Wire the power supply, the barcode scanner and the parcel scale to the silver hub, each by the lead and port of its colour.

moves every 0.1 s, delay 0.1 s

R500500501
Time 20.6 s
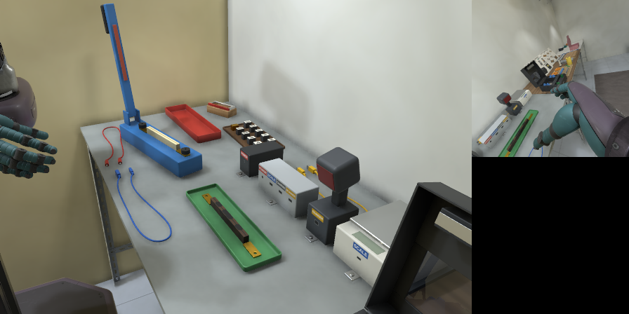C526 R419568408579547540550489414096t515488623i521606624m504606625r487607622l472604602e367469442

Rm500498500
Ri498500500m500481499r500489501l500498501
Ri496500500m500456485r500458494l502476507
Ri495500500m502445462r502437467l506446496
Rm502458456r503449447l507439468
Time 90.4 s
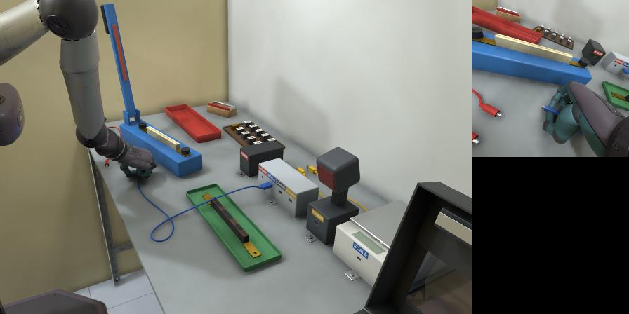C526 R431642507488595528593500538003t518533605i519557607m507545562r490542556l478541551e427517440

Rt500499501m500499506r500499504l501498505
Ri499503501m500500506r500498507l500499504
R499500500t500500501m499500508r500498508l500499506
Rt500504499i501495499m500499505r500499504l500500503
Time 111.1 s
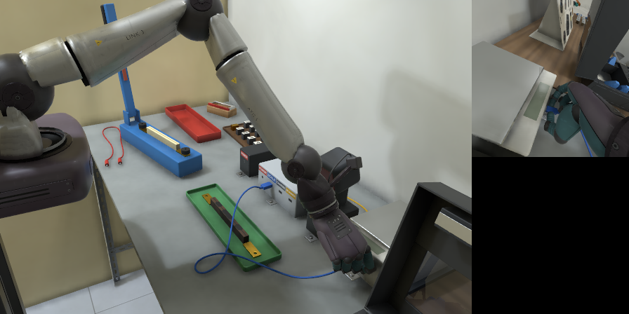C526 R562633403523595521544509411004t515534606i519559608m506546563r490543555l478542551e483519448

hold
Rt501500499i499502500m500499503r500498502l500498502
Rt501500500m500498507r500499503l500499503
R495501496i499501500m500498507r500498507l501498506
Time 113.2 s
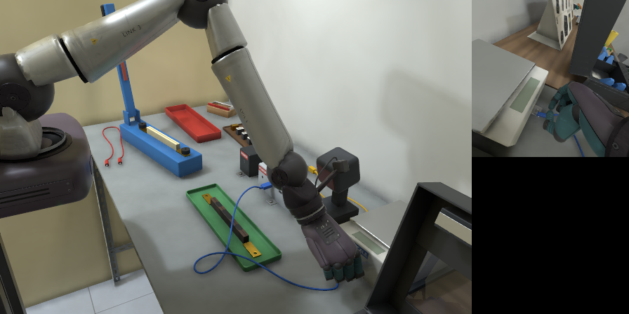C526 R557634400526594522547507412000t517537606i519553608m506543574r490540566l479539559e485512439

R503500502t500503500
R506500503t500504500i500499500
R507500504t500504500
R506500505t500501499i500498499
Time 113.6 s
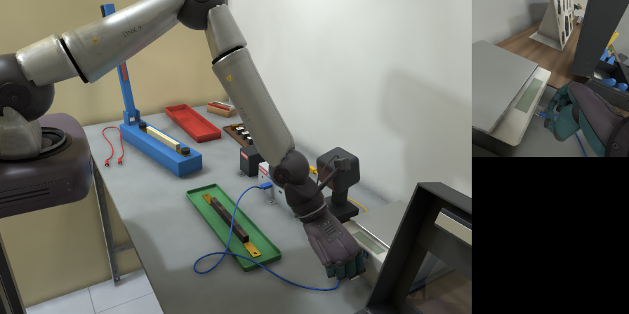C526 R558633401526594522547507412000t517540607i519552608m506543574r490540566l479539559e484513441

R506499505t500502498i500497498m500500498r500500498l500500499
Rm500500497r500500497l500500498
Rm500500497l500500497
R496502495t501502499m500500497r500500497
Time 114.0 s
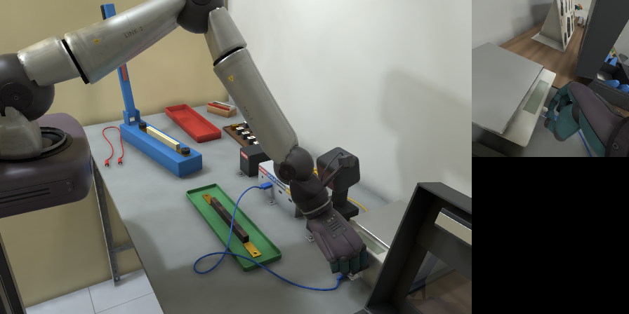C526 R560633403526594521547507412000t517540606i519551608m507543572r490540563l479539557e483515444

R492503491m500500497l500501498
R489503489r500501498
R489503489
R491502493
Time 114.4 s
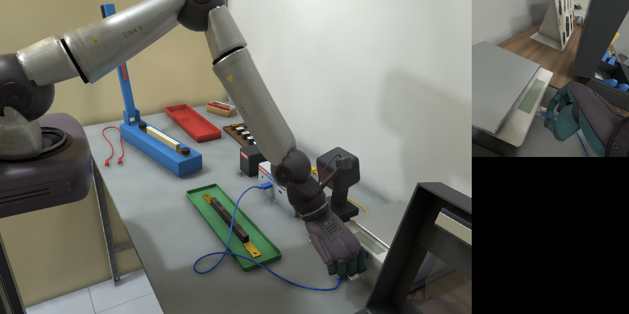C526 R558633401526594522547507412000t518540606i519551608m507543569r490541561l479540555e484513440

R495501496m500501499
R501499500t500502499
R506498502
R506498502
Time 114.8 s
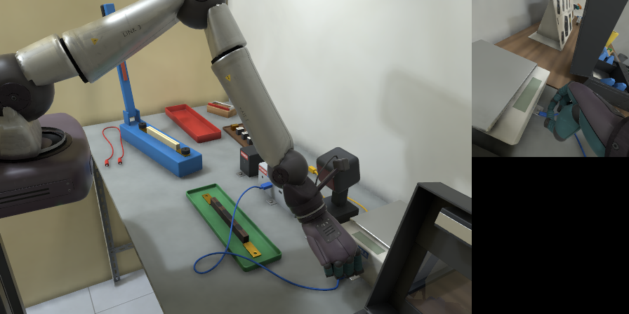C526 R558633401526594522547507412000t517540606i519551608m507544568r490541561l479540555e484513441

hold
R497501497
R494502495t500501499
R494502494i500499499
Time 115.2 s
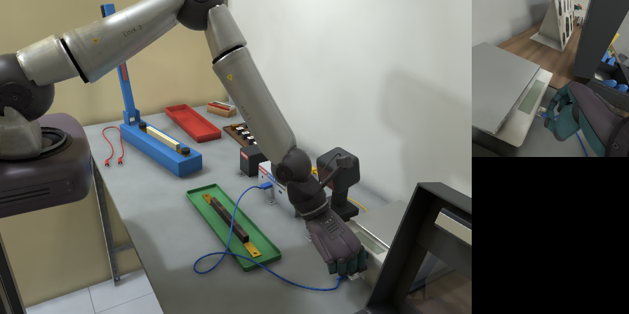C526 R558633401526594522547507412000t517539606i519551608m507544568r490541561l479540555e484513441

hold
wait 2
R498501498
Rt500499500i500502500m500500502r500500501l500500501
Rt500495500i499507500m500499504r500500502l500499502
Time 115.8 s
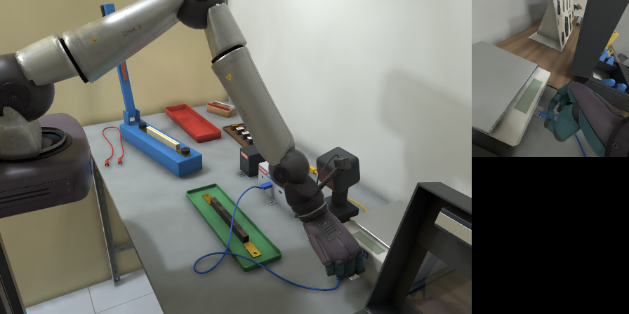C526 R557633401526594522547507412000t517539606i519552608m507544569r490541562l478540556e484512440

Rt500492501i499511501m500499504r499500503l501498503
Rt500493500m499499504l501499503
Rt500496500i499505500m499500502r500500502l500500502
Rm500500502r500500502
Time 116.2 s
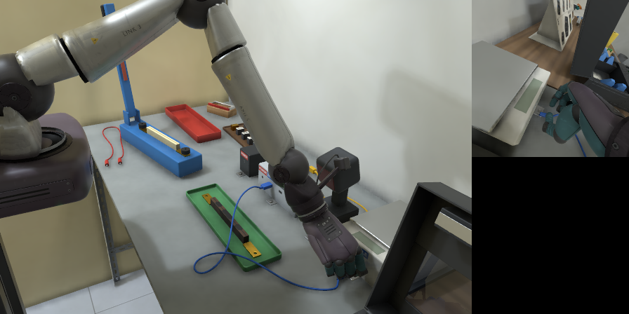C526 R557633401526594522547507412007t517531606i518562608m506543573r490541565l479539559e484512440

R498504497500497499500
R498505498500494497500r500499501
R498508498499490495500e509495467
R499509499499488494500e510495459
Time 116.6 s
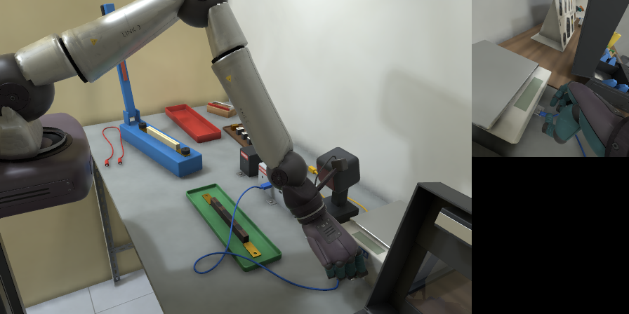C526 R557634401528593523554505416007t517531606i518563608m507543574r490540566l478539559e486510433

R499511499499488494500
R499511500499489494500
R499513501
R499515500
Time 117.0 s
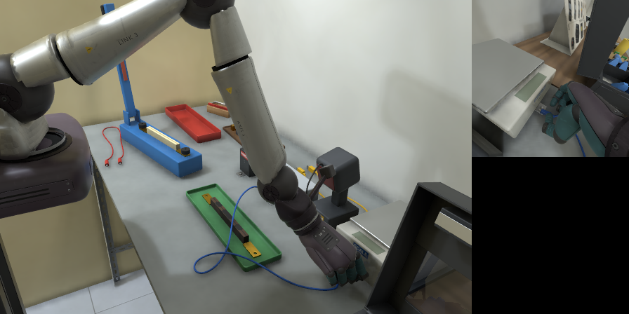C526 R557638401530592525563500422007t517531606i518563608m507543574r490540566l478539559e489510419

R500514499
R499513498
R499508498
hold
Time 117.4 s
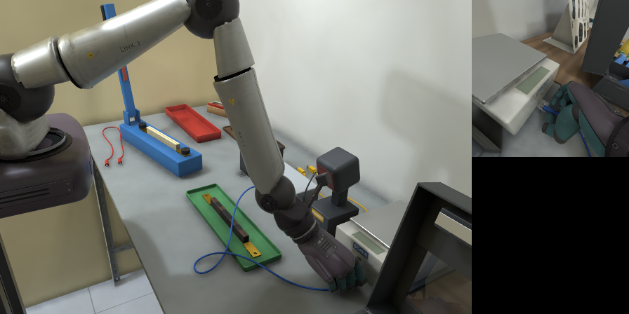C526 R558641402531592525563500423007t517531606i518563608m507543574r490540566l478539559e491513418

R499502498t500501500
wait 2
Rt500504500i500496500
hold
Rt500504500i500496500
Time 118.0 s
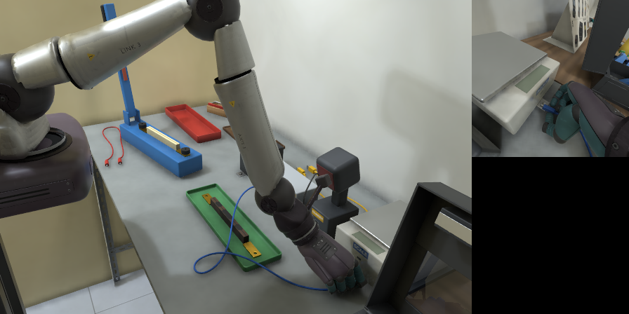C526 R558642402531592525563500422004t517534606i518561608m507543574r490540566l478539559e491514418

Ri500495500
hold
Rt500497500i500495500
Rt501499499i501498498
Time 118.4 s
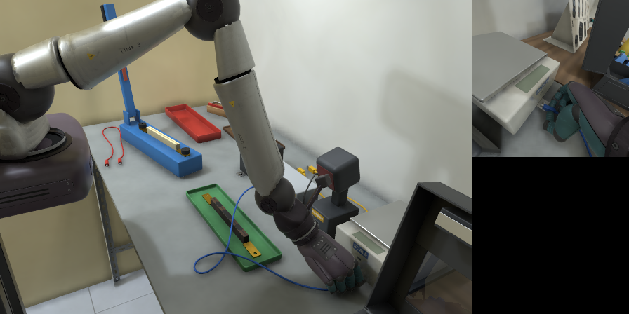C526 R558642402531592525563500422000t517535606i518556609m507543574r490540566l478539559e491514418

Rt501504497i501496496m500500498r500500498l501500498
Rt501509495i501494495m500500497r500500497
Rt501509496m500500497l501501497
Ri502492497m500500497r500500497
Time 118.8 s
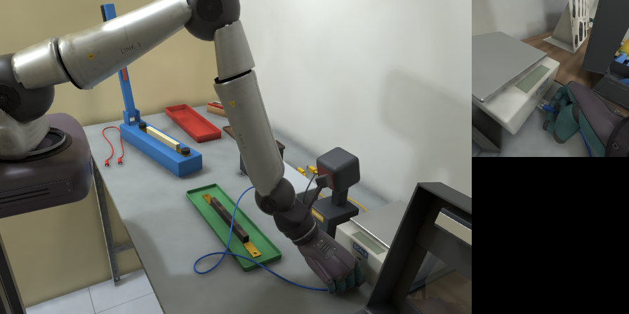C526 R558642402531592525563500422000t518536605i519555607m507543572r490540564l479539558e491514418

Rm500500497r500500497l501500498
Rt500509496m500500497l500500498
Ri500491495m500500497r500500497l500500498
R498500498
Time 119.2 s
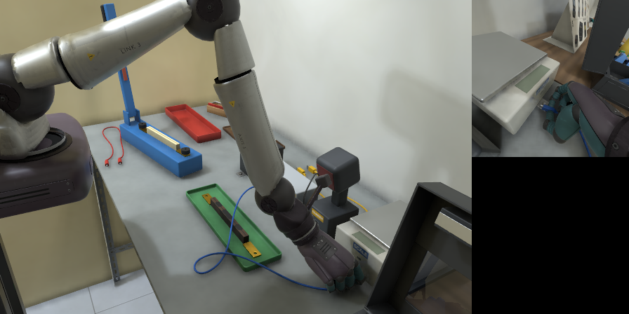C526 R558642402531592525563500422000t518536605i521555608m507543568r490540561l479540555e491514418

R497498497500499500500t501509496m500500497r500501497l500501498
R491498494
R483498489
R477500486t502509496m500501498r500501498l500501498
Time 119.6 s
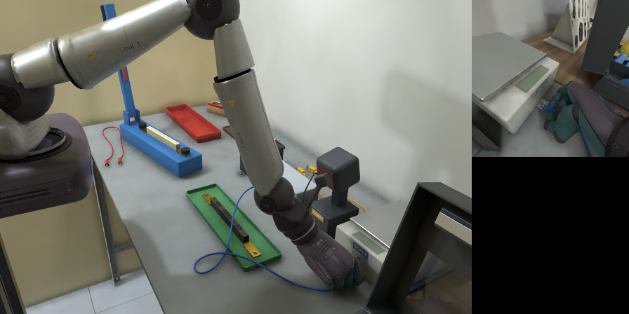C526 R556641401530592525564500423000t517537606i519554608m507543565r490541558l479541553e490512416

R475500485
R478503487
R485505491m500501499r499502499
R492505495
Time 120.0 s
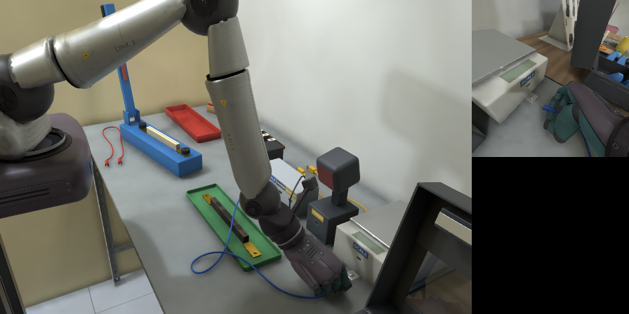C526 R549641397530592525564500423000t517537606i519554608m507544563r490542556l478542551e490511410

hold
R499502498
R499502498
hold
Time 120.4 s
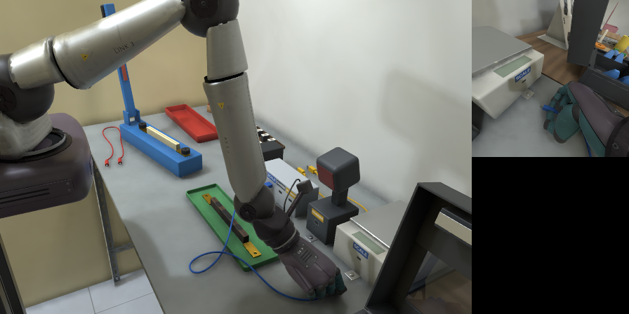C526 R548642396530592525564500423000t517537606i519554608m507545563r490543556l478542551e490511410

hold
hold
hold
Rt501506497i501494497
R499501498t500501499i500499499
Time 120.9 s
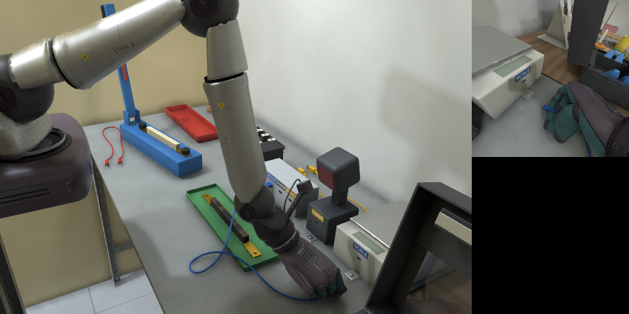C526 R548642396530592525564500423000t517537606i519554608m507545563r490543556l478542551e490511410

R499500498500501501500t500498500i500501500
R499497498t500496500i499504500
R497489497t500494500i499508500m500500501r500499501l500500501
R495482495t500494501i499509500m500499505r500498504l500499504
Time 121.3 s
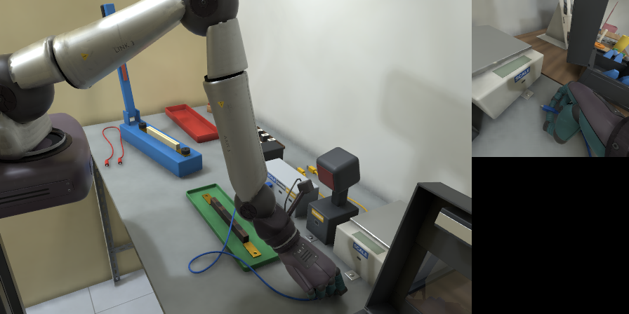C526 R547641396530592525563500423005t517532606i518558608m507545563r490543556l478542551e490510411

R493479493t500498501i499505500m500499506r500499503l500499503
R493482493m500500506r500499506l501498505
R495489494t501502500m499500506l501500503
Rm499499505r500500504l500500503
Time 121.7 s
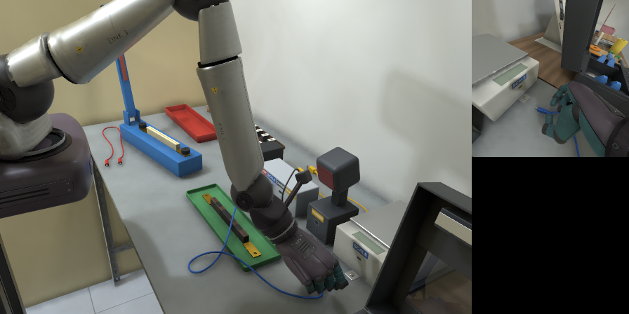C526 R545634394530592525563500422009t517531606i518564608m506544571r490541563l478540557e487504409

Rm500500502r500500502l500500502
Rm500500502r500500502
hold
Rl501500501
Rr500499501
hold
R500501499l500499501
hold
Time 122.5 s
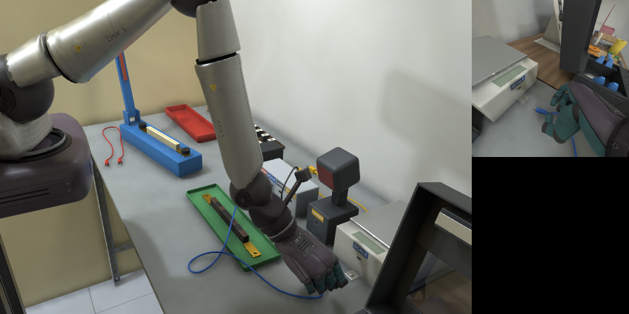C526 R546634394530592525563500422008t518531606i518564608m506543574r490540566l479539559e487503409

hold
hold
Rm500494501
hold
Rm500495502
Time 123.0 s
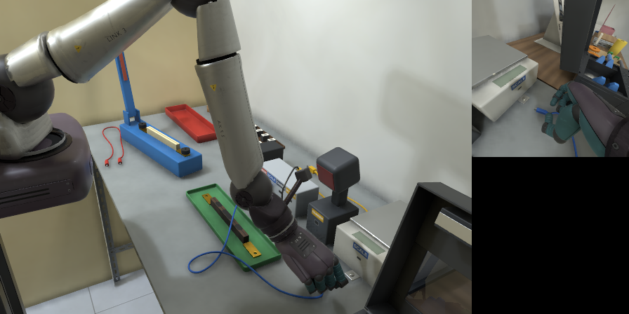C526 R546634394530592525563500422005t518531606i518564608m506539575r490540566l478539560e487504409

Rm500497504
Rm500497505
Rm500498505
Rm500498505
